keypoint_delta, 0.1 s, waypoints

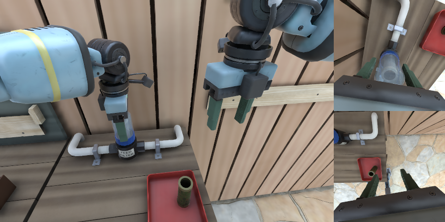R 127 206 261, 0 100 0, 95 0 32, 60. L -128 307 349, 0 100 0, 20 0 -98, 72. Base. Camera 1180, 0 58 82, 100 0 0

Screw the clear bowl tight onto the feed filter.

R499500500501500501501500501 L500500500489499553510500446 B500500500
